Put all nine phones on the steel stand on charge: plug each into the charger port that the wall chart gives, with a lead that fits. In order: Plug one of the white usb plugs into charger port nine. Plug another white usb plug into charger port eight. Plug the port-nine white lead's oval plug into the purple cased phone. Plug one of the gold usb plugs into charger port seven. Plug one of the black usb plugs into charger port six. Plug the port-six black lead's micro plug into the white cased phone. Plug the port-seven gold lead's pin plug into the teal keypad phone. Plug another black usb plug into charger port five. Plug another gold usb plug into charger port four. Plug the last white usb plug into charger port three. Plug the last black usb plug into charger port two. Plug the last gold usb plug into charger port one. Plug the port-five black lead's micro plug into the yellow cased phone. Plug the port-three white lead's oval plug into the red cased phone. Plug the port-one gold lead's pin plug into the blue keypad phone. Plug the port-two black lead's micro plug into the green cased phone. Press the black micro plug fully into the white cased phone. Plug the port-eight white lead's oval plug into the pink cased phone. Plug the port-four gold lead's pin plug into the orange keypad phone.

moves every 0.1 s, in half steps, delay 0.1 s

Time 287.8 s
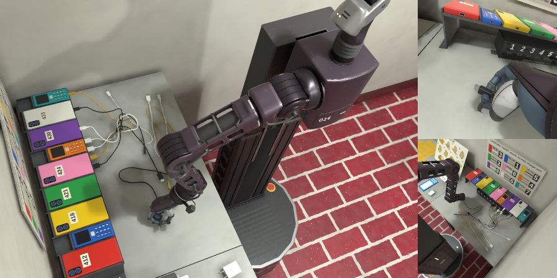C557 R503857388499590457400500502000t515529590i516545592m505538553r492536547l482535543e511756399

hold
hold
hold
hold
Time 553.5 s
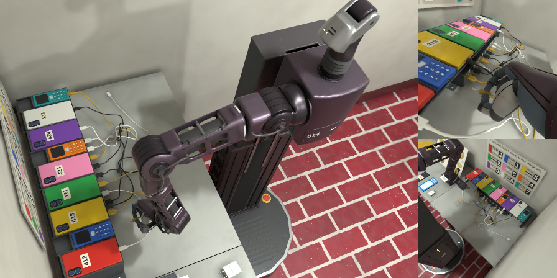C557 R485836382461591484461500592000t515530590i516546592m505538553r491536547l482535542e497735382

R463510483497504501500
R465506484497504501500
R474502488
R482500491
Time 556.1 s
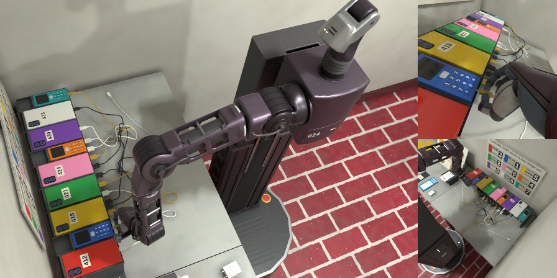C557 R472838377466593488469501595000t515530590i518546592m505538553r491536547l482535542e497736382

R488500492t504516491i502484489
R490500493t505517489i503483487
R493500493t505517490
hold
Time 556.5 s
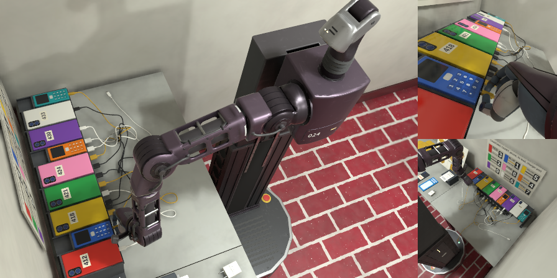C557 R470838376466593488470501596000t513530590i516546592m505538553r491536547l482535542e498736382

hold
R497498498
hold
hold
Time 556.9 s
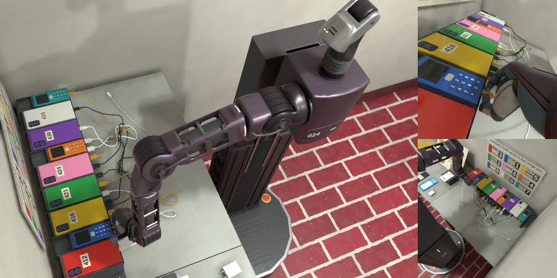C557 R470838376466593488470501596000t513530590i516546592m505538553r491536547l482535542e498736382

hold
R501498498t503509495i502491494
R504498501t501500500i500499500
Rt500498500i500502500
Rt500496500i500504500
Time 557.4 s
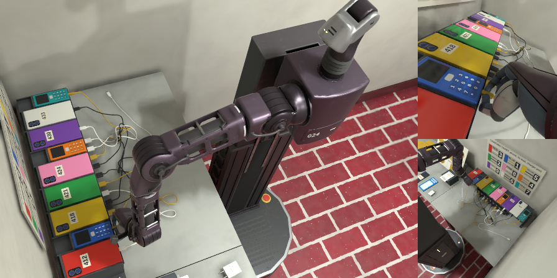C557 R470838376466593488470501595000t514530590i515546592m505538553r491536547l482535542e497736382

Rt499490500i499511499m500499502r500500501l500500501
R503498502t500491500i499510499m500499506r500498505l500498504
R509496504499498502500t501496500i499507499m500499507r500499504l500499503
R514492507499496502500i499502500m500499506r500498504l501498505
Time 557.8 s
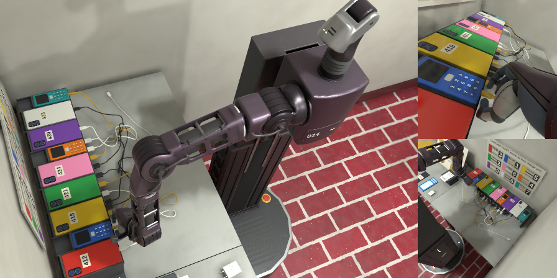C557 R470837376466593488470501595013t513521590i515557591m505537556r492535549l481534545e497736382

R524488511499494504500m500500504r500499504l500500503
R533482515499494504500
R551476521498490506500i500499500m500501502r500501503l500500501
R562472526497488508500r500500502l501500501
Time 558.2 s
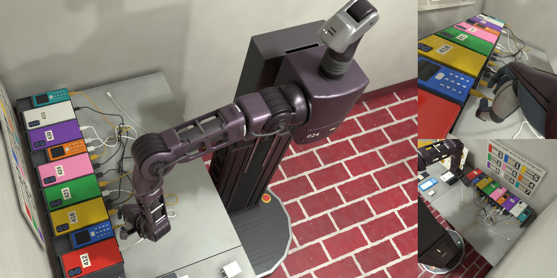C557 R475835378464592486466501594012t514522590i514557592m505536561r492533554l481534548e497733382

R557474526498490506500
R542480520499494504500r500500501
R521488511l500500501
hold
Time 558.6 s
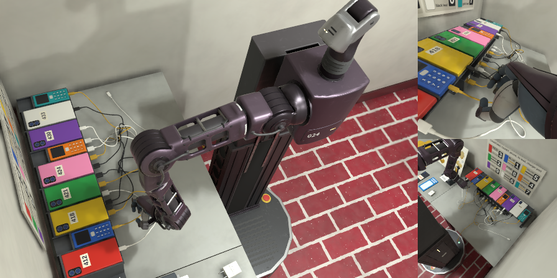C557 R485830383461590482460501592012t514522590i514557591m505537562r492534556l482533549e497730382

Rl500499501
R503500499
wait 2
B499501500
B495507497
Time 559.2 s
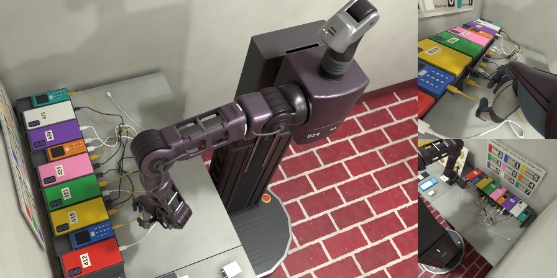C557 R485830383461590483460500592012t514522590i514557591m505537562r492534556l482533550e497729382

B486518493
B477530489
B470538486
B467543484
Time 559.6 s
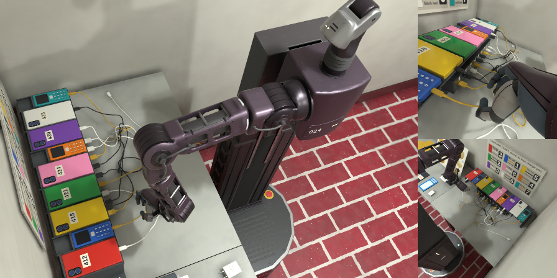C557 R488830392461591484462500592012t514522590i514557591m505537562r492534556l482533550e500729392

B468543484
B472538486
B478528489
B486517493
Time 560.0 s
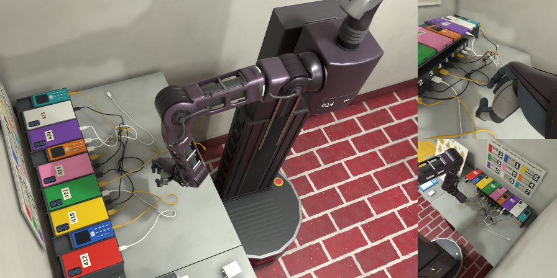C557 R498829419460590485466501594012t514522590i514557591m505537562r492534556l482533550e509729416

hold
hold
hold
hold
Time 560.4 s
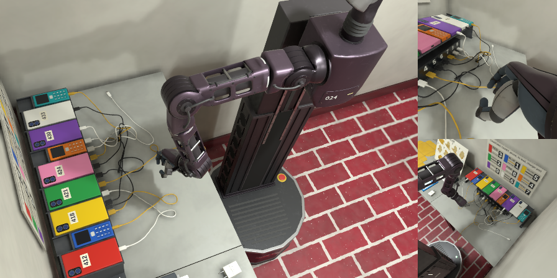C557 R500830424460590486467501594012t514522590i514557591m505537562r492534556l482533550e511730422

hold
hold
hold
hold
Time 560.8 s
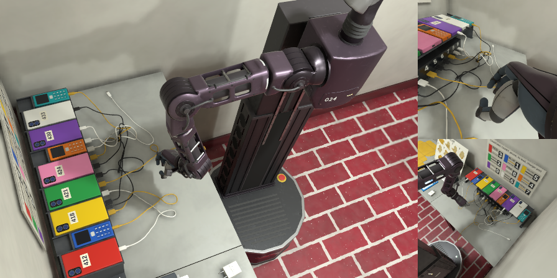C557 R500830424460590486467500594012t514522590i514557591m505537562r492534556l482533550e511729422

hold
hold
R492514507503492499500t500503500i500497500
R477530513507484499500i500497499r500500499
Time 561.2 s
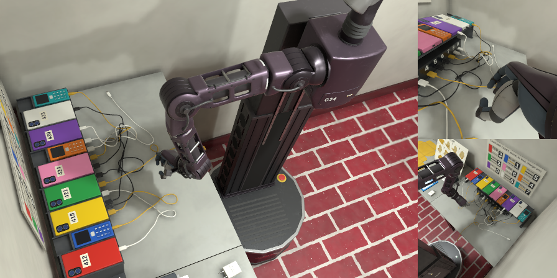C557 R500830424460590486467500594012t514522590i514557591m505537562r492534556l482533550e511729422

R465542522512476500500t501508497i502492497m500500498r500500498l500500498
R460548528513472498500t500501499i500498499m500499500r500500499l501500500
R458548532513468498500t500507497i501492497m500500498r500500499l500501499
R459544532513468498500t500499501i500499501m500500501r500500501l500500501
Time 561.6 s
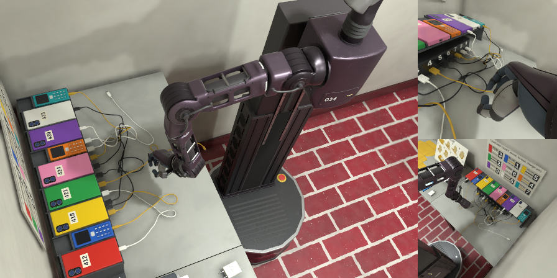C557 R493838428463592486453495588004t515527589i516551590m505537561r492534554l482533549e511736423

R463538534514468499500t501506498i501493498m500500498r500500499l500500499
R464532537514468499500t500497502i499505502m500500501r500500501l500500501
R467528539514468499500i499505502
R469524540513470498500
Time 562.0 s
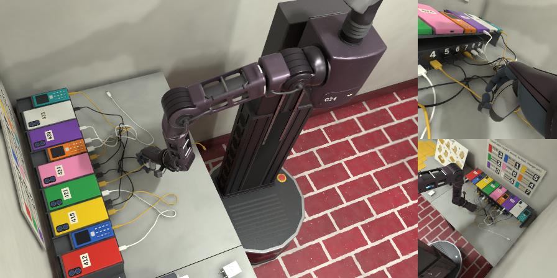C557 R485847435468594487434487574000t515530588i516547589m506536561r492534554l482533549e512744425

R472518539511476497500
R475512537507482499500
R483506532504490500500
R488504526
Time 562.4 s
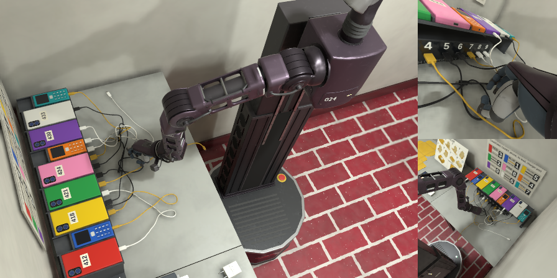C557 R478851443471595489422483560006t515526590i515553592m506537562r492534555l482533550e513749429

R494500515
hold
hold
hold
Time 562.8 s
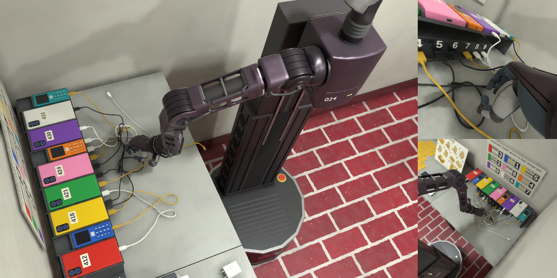C557 R476852447472595489421483559006t515526590i515553592m506537562r492534555l482533550e513750430

R499502506
R492504514
R488506526
R486506529
R484506533
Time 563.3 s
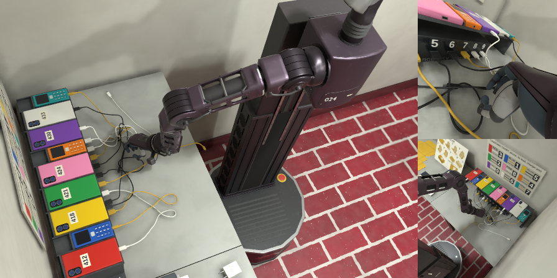C557 R475853450472595489421483559006t515526590i515553592m506537562r492534555l482533550e513751431

R486506533
R488504534
R489502533
R492502527
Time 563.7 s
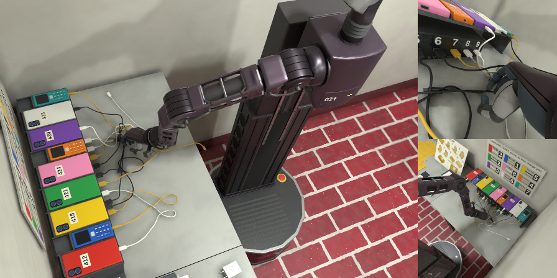C557 R471854457472595489421483559006t515526590i515553592m506537562r492534555l482533550e513754434

R494502524
R498502517
R500500512
hold
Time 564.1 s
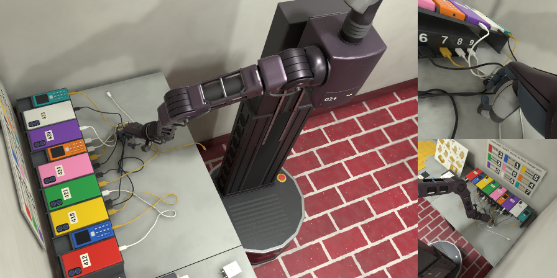C557 R470855462472595489421483559006t515526590i515553592m506537562r492534555l482533550e514756436

R502498501
hold
hold
R497502501500494500500
R492506502500486500500
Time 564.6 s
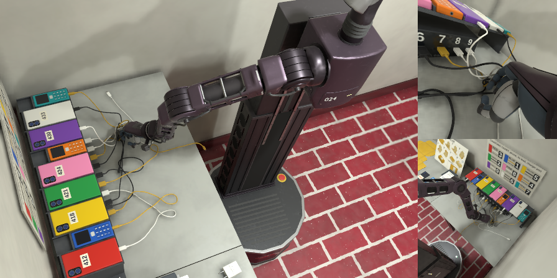C557 R470855463471595489421483559006t515526590i515553592m506537562r492534555l482533550e514756437

R492510502500486500500
R496512503499490502500
R500512500
R501508498
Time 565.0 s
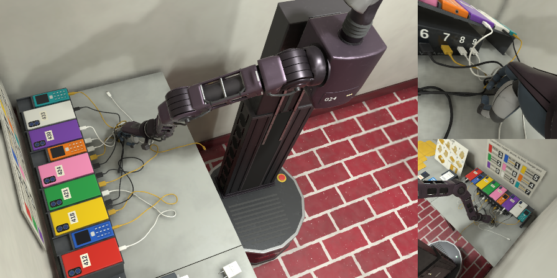C557 R468857463472595487417483552006t515526590i515553592m506537562r492534555l482533550e515759439

R501504498
hold
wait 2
R501502498t500505500i501495500
R501506498
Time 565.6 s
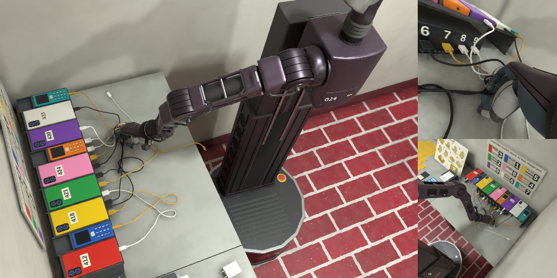C557 R468858463472595486416483552006t515526590i515553591m506537562r492534555l482533550e515760440

hold
Rt500503500i500495500
Ri500496500
Rt500502500i500496500
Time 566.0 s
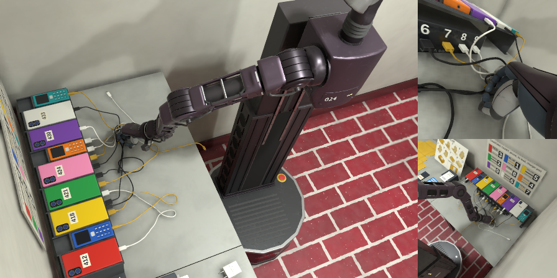C557 R467859463472595486416483552000t515531590i516547591m506537562r492534555l482533550e516761440

Rt500503500i501495499
Rt500503500
Rt500504500i501496499
Rt500504500i500496499
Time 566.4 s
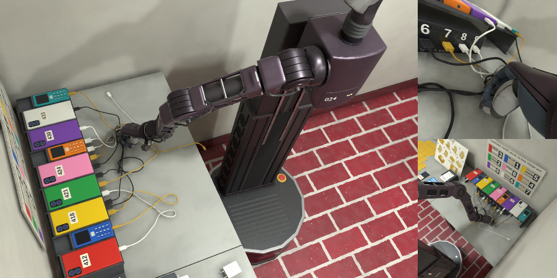C557 R467859463472595486416483552000t514534591i516543592m506537562r492534555l482533550e516761440

R503498499t500492500i498511500
Ri498513499
R502498501i498514499
R497498505i499509499
R497502505
